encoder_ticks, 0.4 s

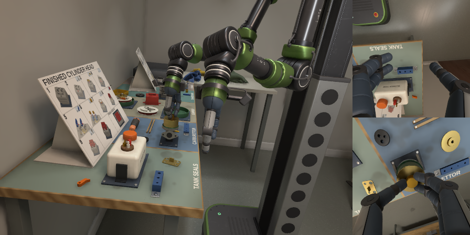R joints -42 21 72 20 -64 145, 480 172 118, -3 -9 -100, -29 -95 9, 10, tips 0 -15 143, 12 13 145, -12 12 145. L joints 37 -4 113 -27 -79 -139, 371 503 176, 0 0 -100, 17 99 0, 68, tips 0 43 145, 12 -42 147, -12 -42 147. Torso joints 808. Base. Camera 443 1056 426, 2 -94 -34, -99 -5 9
1574,2291,2869,2271,1315,3695,10,0,-15,143,12,13,145,-12,12,145,2470,2002,3337,1744,1151,467,68,0,43,145,12,-42,147,-12,-42,147,808,0,0,2048

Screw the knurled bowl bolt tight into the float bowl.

1556,2274,2894,2151,1373,3922,0,0,13,127,12,-9,134,-12,-9,134,2471,2002,3337,1745,1152,466,69,0,43,145,12,-43,147,-12,-43,147,808,0,0,2048
